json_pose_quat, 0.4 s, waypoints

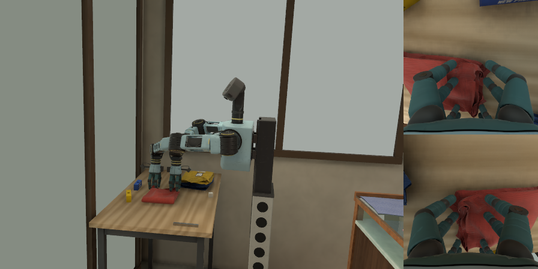R 401 -46 838, -1 12 -99, -8 99 12, 48, tips 18 -33 131, 19 32 131, -19 33 131, -19 -32 131. L 525 -37 839, 0 12 -99, 9 -99 -12, 49, tips 18 33 131, 19 -32 131, -19 -32 131, -19 32 131. Base. Camera -72 1660 1450, 18 -97 -16, -98 -19 4
{"right": {"position": [0.401, -0.046, 0.838], "rotation": [0.004, 0.041, -0.997, -0.061], "gripper": 0.048, "thumb": [0.018, -0.033, 0.131], "index": [0.019, 0.032, 0.131], "middle": [-0.019, 0.033, 0.131], "ring": [-0.019, -0.032, 0.131]}, "left": {"position": [0.525, -0.037, 0.839], "rotation": [0.062, -0.997, -0.044, 0.000], "gripper": 0.049, "thumb": [0.018, 0.033, 0.131], "index": [0.019, -0.032, 0.131], "middle": [-0.019, -0.032, 0.131], "ring": [-0.019, 0.032, 0.131]}, "base": [0.000, 0.000, 0.000]}

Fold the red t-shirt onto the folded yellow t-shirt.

{"right": {"position": [0.403, -0.064, 0.841], "rotation": [0.002, 0.041, -0.998, -0.038]}, "left": {"position": [0.526, -0.055, 0.841], "rotation": [0.039, -0.998, -0.040, -0.002], "thumb": [0.018, 0.032, 0.131]}}
